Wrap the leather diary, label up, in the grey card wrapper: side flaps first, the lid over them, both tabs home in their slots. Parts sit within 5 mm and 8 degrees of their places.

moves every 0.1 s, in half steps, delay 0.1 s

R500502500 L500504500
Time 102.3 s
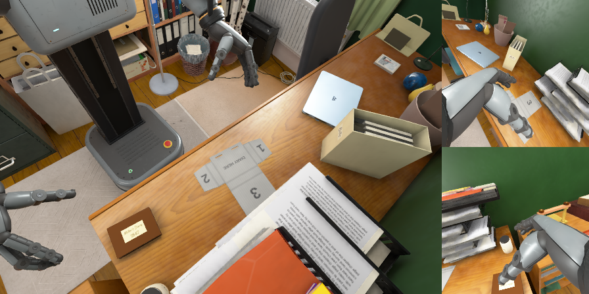C562 R437617266573568502509494401096t517487622i529606624m506607625r482607621e326613334 L519607356499557418406472481096t517513622i529394624m506393625r482393621e510527461

Lt507496501i500497499m500499500
Lt537474501i501488494m500491498r500496499
Lt558444488i503473483m500475493r499487495
L499502497t550419467i504469477m500467487r497473485
Lt510413454i503477481m500471484r497471480
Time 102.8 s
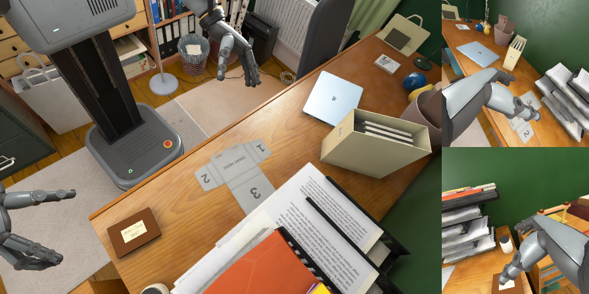C562 R437617266573568502509494401096t517487622i529606624m506607625r482607621e326613334 L519607356499557418406472481083t568475618i531377615m506375621r481384618e510527461

Lt482437464m500480484
Lt476468482m500488489r499489490
Lt488490495i501496495m500494495
Lt494496498i501494493m500498498
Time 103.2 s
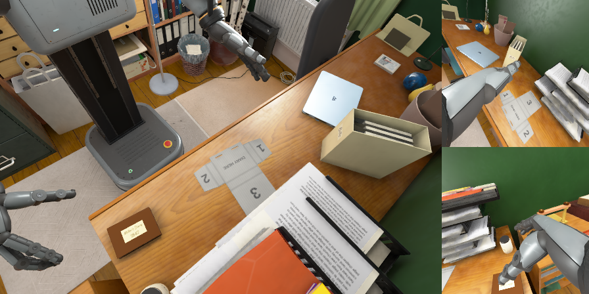C562 R437617266573568502509494401096t517487622i529606624m506607625r482607621e326613334 L519607356499557418406472481027t562399575i533363603m506348602r478357598e510527461

Rt500499499i500502499
Rt500492497i501509496m500505498r500502499 Lt499500500m500499498
Rt500484492i502516491m500513493r499510495 Lm500497497
Rt500480488i502521485m500518487r498516490 Lt499500500i500500499
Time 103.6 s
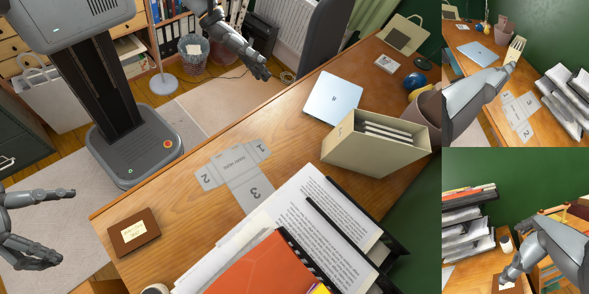C562 R437617266573568502509494401096t517483620i529610622m506610623r482608620e326613334 L519607356499557418406472481026t559397574i533359599m506349604r478356597e510527461

Rt500484488i502514489m500517486r498516488
Ri501510490m500512490 Lm500499498
Rt500496496r499508493 Li500496495m500500499
Rr499506495 Lm500501501
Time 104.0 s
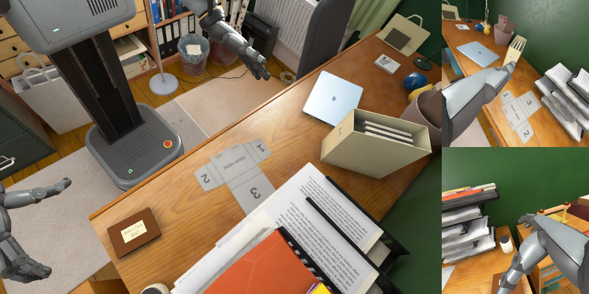C562 R437617266573568502509494401096t517464607i532628608m506630609r480626608e326613334 L519607356499557418406472481026t558397574i533362602m506346601r478356597e510526461

Ri500499501m500500501r500502499 Lm500501501
R496508503500508484500t500501500i500497502m500499500 L497506501504490509500
R491516509499520461500t500504503i500495503m500498501 L493510501507476524500
R484522512502526442500t500501501i500498501 L487512502507464541500
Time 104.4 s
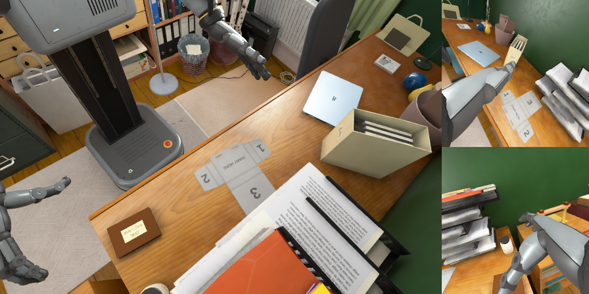C562 R437617266579561499504493400096t517464607i532628608m506630608r480629606e326617343 L519608357501559419409467476027t558397574i533360600m506347602r478356597e510524458

R482524513504528429500t500504503i500498502m500498502 L483516507503458554500
R481522515512524424500t500499499i500502499m500500501 L480518512490458565500
R481520515520516422500 L478520520476458573500
R479520514530510421500 L476524523466458579500
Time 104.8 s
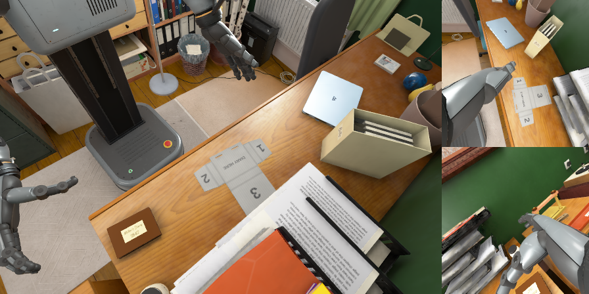C562 R434620269598515485485503401096t517466609i531627609m506629610r480629606e325617360 L514611358501557418442433454027t558397574i533360600m506347602r478356597e511530463

R475522512540504419500e448438433 L472524521461458579500
R476520510544496419500e464446428 L472526519460456581500
R479514509545492422500e481462439 L469528515463456580500
R481512510547488426500e492476452 L469530511469456581500
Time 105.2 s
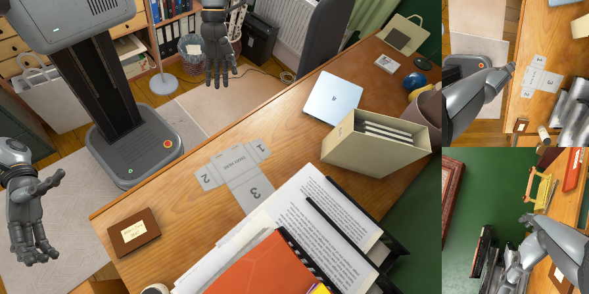C562 R428622272590462481497539408096t517465608i532628608m506629610r480629606e317606345 L509615363504532405508405469027t558397574i533360600m506347601r478356597e507553484

R480512512547486426500e498484462 L467532502473456583500
R480512512548482424500e504492468 L465538492476454585500
R482510513548480424500e506498476 L463542484483456586500
R482510513549480422500 L459546475489458587500
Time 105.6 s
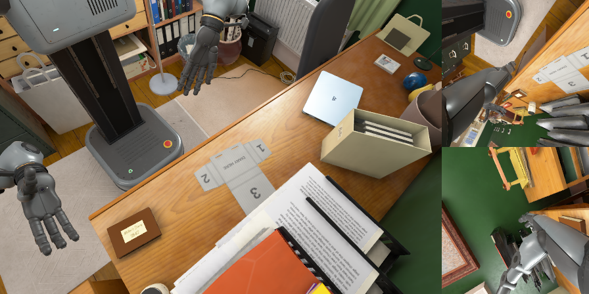C562 R424622274565430471530559425096t517465608i532628608m506629610r480629606e317604339 L503621363519521404563423496027t558397574i533360600m506347601r478356597e503565489

R479510514549478419500 L457548470493458587500
R479512514549476419500 L455550466499458590500
R477512513547476418500 L453552461503458591500
R477516513546476416500 L452552458507460591500
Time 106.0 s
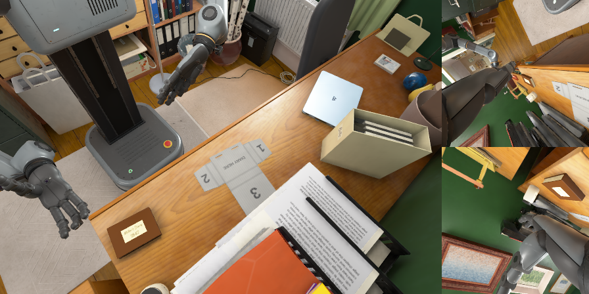C562 R418623276524417449575549456096t517465608i532628608m506629610r480629606e319606336 L495631357533533412594479527027t558397574i533360600m506347601r478356597e500586489

R477516513546476416500 L455554457511460588500
R475516512544476415500 L452558454517458587500
R474516511542478414500 L450558450522456585500
R475516509542480414500 L449560447527450581500
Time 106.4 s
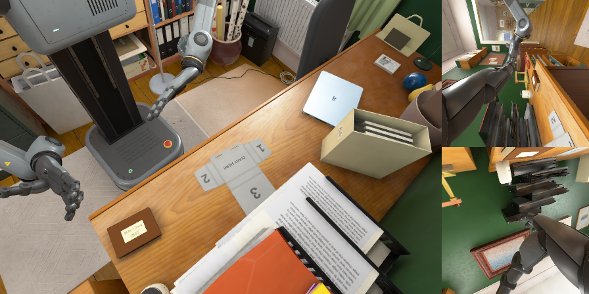C562 R410627278484440421599495484096t517465608i532628608m506629610r480629606e321610338 L483645347525565428570539560027t558397574i533360600m506347601r478356597e498607478

R473516508544482415500 L446562448531446572500
R471514507542486414500 L447560451534446559500
R471514507543488412500 L448556453537446550500i500500499
R472516505543492412500 L457544465533454536500
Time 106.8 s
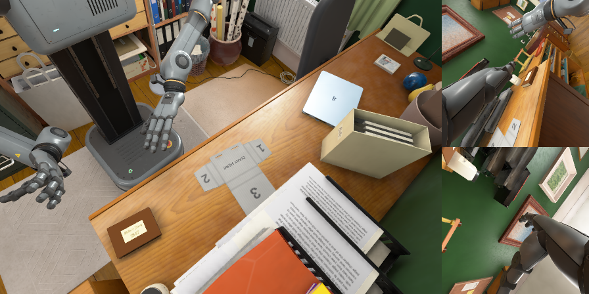C562 R404632279471486405578439485096t517465608i532628608m506629610r480629606e321611344 L471659336509588454515544588027t558397574i533360600m506347601r478356597e495622462

R471518503542498414500 L471530477523468521500i500500499
R472516501542504414500 L484516487512482511500i501496495
R473516499544510415500 L494508494
R474518497545516417500
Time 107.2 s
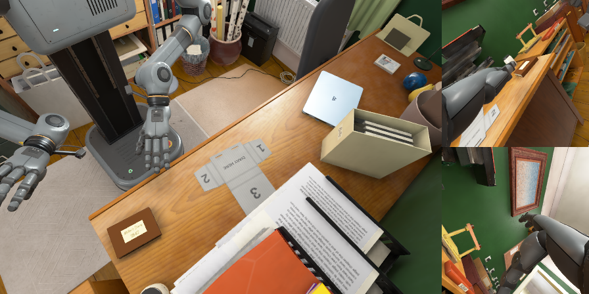C562 R398637280479536409526412459096t517465608i532628608m506629610r480629606e319611353 L465665332503595470489531595026t558397574i533362602m506347601r478356597e489628455

R475522496545522417500
R475522496545528422500
R478522495544532428500
R484518496537528445500
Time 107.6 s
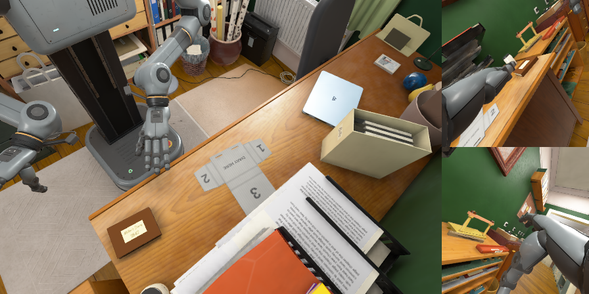C562 R393643279498572431467434432096t517465608i532628608m506629610r480629606e321613366 L465665332503595469490531595026t558397574i533361601m506347601r478356597e489628455

R490512497525520463500e512510527
R494508499513510480500
R496506498507504492500
hold
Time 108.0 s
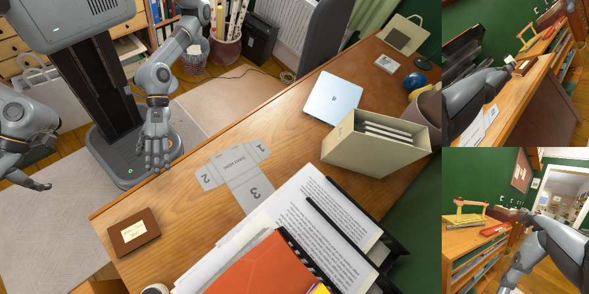C562 R391645279510582443444457429096t517465608i532628608m506629610r480629606e323614370 L465665332503595469490531595026t558397574i533360601m506347601r478356597e489628455

hold
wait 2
L500504500
R500504500
L500504500
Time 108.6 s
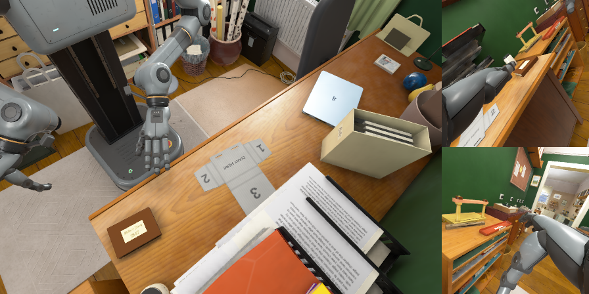C562 R391645279510582443444458429096t517465608i532628608m506629610r480629606e323614370 L465665332503595469490531595027t558397574i533360601m506347601r478356597e489628455

hold
hold
hold
B500500503
B500500510
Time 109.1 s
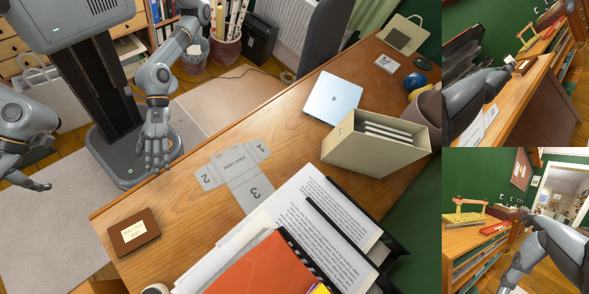C562 R391645279510582443444458429096t517465608i532628608m506629610r480629606e323614370 L465665332503595469490531595027t558397574i533360601m506347601r478356597e489628455

B500500520
B500500531
R502502501 L502502501 B500500540
B500500548
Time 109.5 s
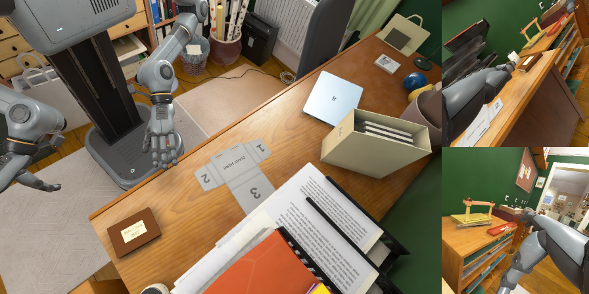C562 R402645278515582445450458424096t517465608i532628608m506629610r480629606e326614363 L471665337506595470482531593027t558397574i533360600m506347601r478356597e484628462

B500500555
B500500562
R502502501 B500500569
B500500574
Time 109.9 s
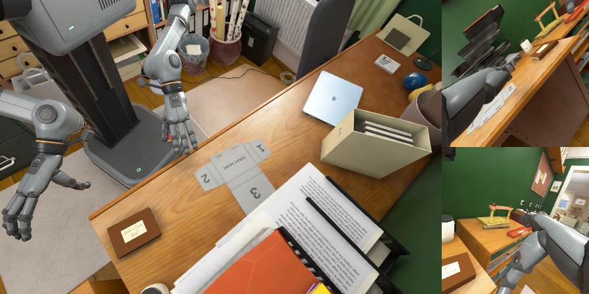C562 R426645280525582448465458416096t517465608i532628608m506629610r480629606e336614349 L483665351512595471465531588027t558397574i533360600m506347601r478356597e473628476

L501502503 B500500576
B500500579
L500502500 B500500581
B500500581
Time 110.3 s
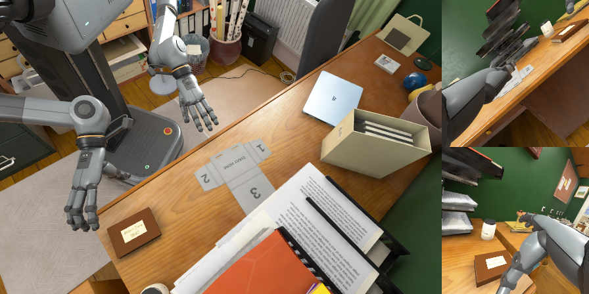C562 R455645288536582455486458411096t517465608i532628608m506629610r480629606e351614334 L494665371518595475445531578027t558397574i533360600m506347601r478356597e454628490

B500500579
B500500578
R500502500 B500500574
B500500570
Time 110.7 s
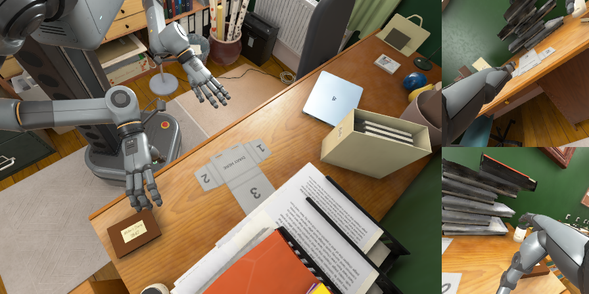C562 R481645303545582465507458410096t517465608i532628608m506629610r480629606e370614324 L499665392523595480429531563027t558397574i533360600m506347601r478356597e434628499

Li500497496 B500500563
B500500556
B500500548
R498502499 B500500540
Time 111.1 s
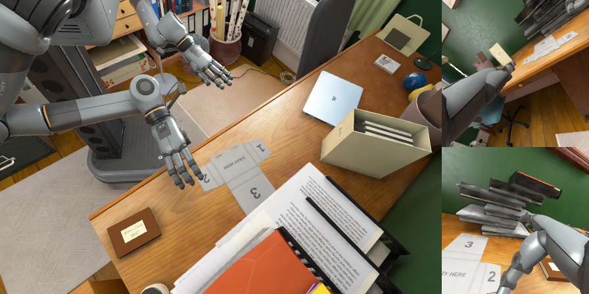C562 R498645318551582474523458412096t517465608i532628608m506629610r480629606e385614319 L500665409527595484419531549027t558397574i533360600m506347601r478356597e417628503

B500500531
L499502497 B500500521
R499502497 B500500512
B503500503
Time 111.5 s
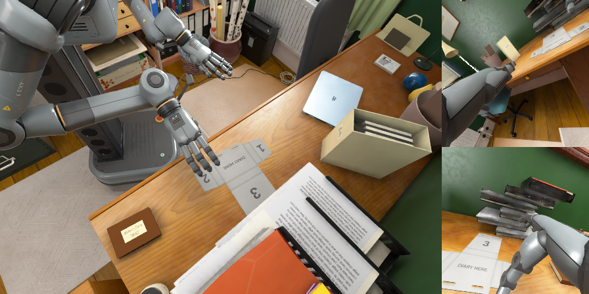C562 R504645325553582477529458414096t517465608i532628608m506629610r480629606e391614317 L500665416528595486415531543027t558397574i533360600m506347601r478356597e410628503

B513500499
B528500498
L506506501 B543500499
B552500499
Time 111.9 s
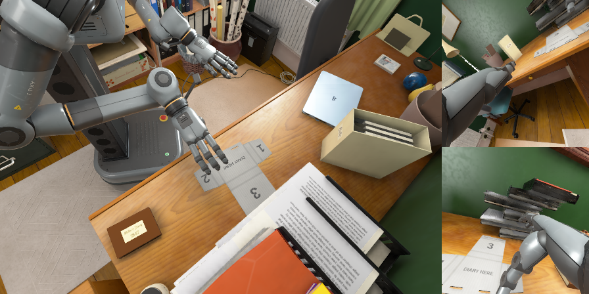C562 R514645326553582477529458414096t517465608i532628608m506629610r480629606e401614319 L510665417528595486415531543027t558397574i533360600m506347601r478356597e421628505

B555500499
B553500499
B546500500
B535500500
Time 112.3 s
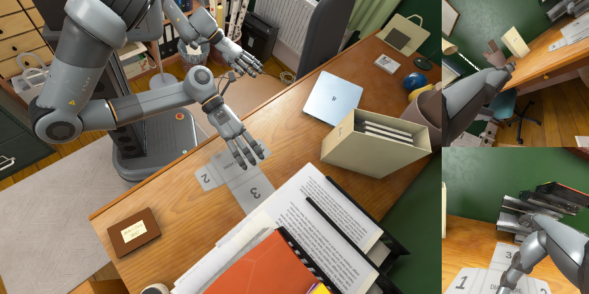C562 R535645330552582477529458414096t517465608i532628608m506629610r480629606e419614323 L531665421527595486415531544027t558397574i533360600m506347601r478356597e439628508

B520500500
B506500498
B500500492
B501500481
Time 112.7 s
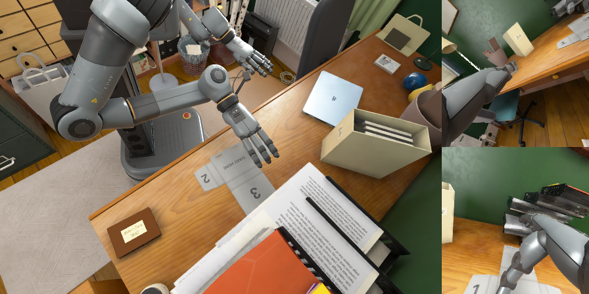C562 R541645331552582477528458414096t517465608i532628608m506629610r480629606e428614325 L538665422527595486416531544027t558397574i533360600m506347601r478356597e449628510

B503500469
R503504499 B504500459
L501502498 B505500451
R496502498 B505500444
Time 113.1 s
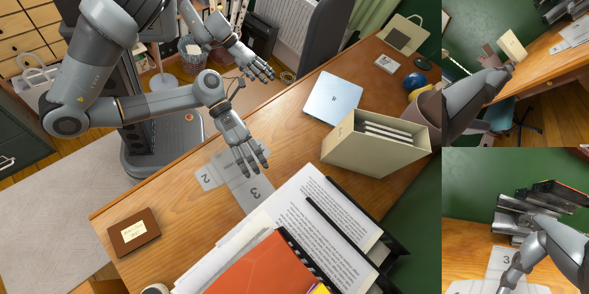C562 R532645320549582471518458411096t517465608i532628608m506629610r480629606e419614327 L540665411526595483421531554027t558397574i533360600m506347601r478356597e462628509

L499502497 B506500437
B507500430
B507499426
Li500500499 B507499422
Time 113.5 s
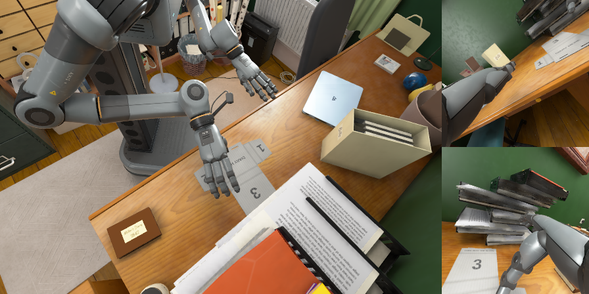C562 R514645304542582461499458409096t517465608i532628608m506629610r480629606e405614334 L541665391521595478434531568027t558397574i533360600m506347601r478356597e484628503

R498502499 B507499420
Li500500499 B508499419
Li501496495 B508499420
R500502500 B508499423
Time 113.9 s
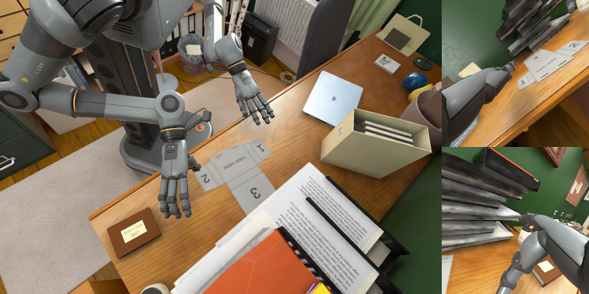C562 R492645292533582453480458412096t517465608i532628608m506629610r480629606e394614343 L536665372516595474450531581026t558397574i533362603m506347601r478356597e502628495

B507499427
B506499432
B506499438
B505499445
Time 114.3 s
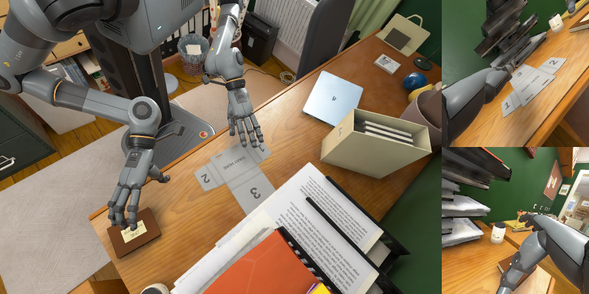C562 R465645284521582447460458419096t517465608i532628608m506629610r480629606e380613359 L527665351510595471471531591026t558397574i533361601m506347601r478356597e526628476

B504500454
R502502501 B503500463
B503500473
L502502501 B502500482
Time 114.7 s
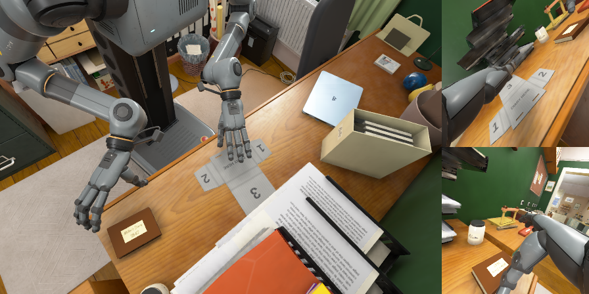C562 R451645283515582445450458424096t517465608i532628608m506629610r480629606e376614368 L521665342506595470482531593026t558397574i533361601m506347601r478356597e534628466

R503502499
L501502503
hold
hold
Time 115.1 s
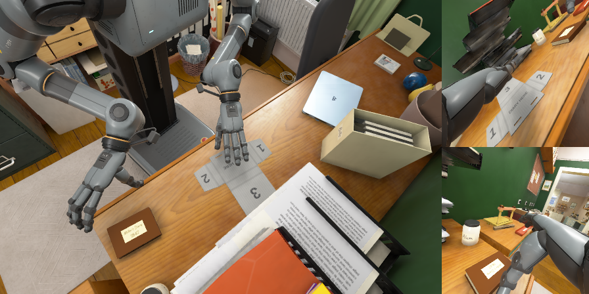C562 R450645283514582444449458425096t517465608i532628608m506629610r480629606e376614368 L520665341506595470483531594027t558397574i533360601m506347601r478356597e535628465

hold
R505516487514514496500 L504520502
R513528473527528492500 L509536505500498500500
R519538465535536490500 L512548507
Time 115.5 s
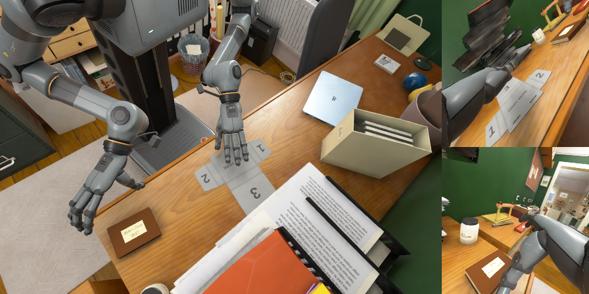C562 R451648280511587451440467427096t517465608i532628608m506629610r480629606e383621367 L521668342506595470482531593027t558397574i533360601m506347601r478356597e534628466

R522544460540540490500 L512556507500498500500
R521548461542540491500e614564450 L512558507
R518548467537536491500e599544452 L513558505500498500500
R513548475527526492500e570526468 L512556507500498500500
